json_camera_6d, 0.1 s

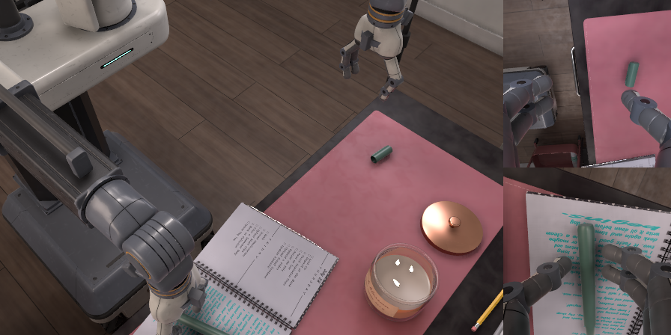R -110 240 770, 1 59 80, 40 -74 54, 29, tips 0 -24 146, 12 23 147, -12 22 147. L 228 -169 938, 0 59 81, 62 63 -47, 69, tips 0 43 145, 12 -42 147, -12 -42 147. Camera 796, 0 -59 -80
{"right": {"position": [-0.110, 0.240, 0.770], "rotation": [-0.916, -0.320, 0.243, 0.401, -0.738, 0.542], "gripper": 0.029, "thumb": [0.000, -0.024, 0.146], "index": [0.012, 0.023, 0.147], "middle": [-0.012, 0.022, 0.147]}, "left": {"position": [0.228, -0.169, 0.938], "rotation": [0.786, -0.500, 0.363, 0.618, 0.632, -0.468], "gripper": 0.069, "thumb": [0.000, 0.043, 0.145], "index": [0.012, -0.042, 0.147], "middle": [-0.012, -0.042, 0.147]}}

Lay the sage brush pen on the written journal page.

{"right": {"position": [-0.110, 0.233, 0.761], "rotation": [-0.916, -0.320, 0.242, 0.401, -0.738, 0.542], "gripper": 0.035, "thumb": [0.000, -0.027, 0.146], "index": [0.012, 0.025, 0.147], "middle": [-0.012, 0.026, 0.147]}, "left": {"position": [0.228, -0.169, 0.938], "rotation": [0.786, -0.500, 0.363, 0.618, 0.632, -0.468], "gripper": 0.069, "thumb": [0.000, 0.043, 0.145], "index": [0.012, -0.043, 0.147], "middle": [-0.012, -0.043, 0.147]}}
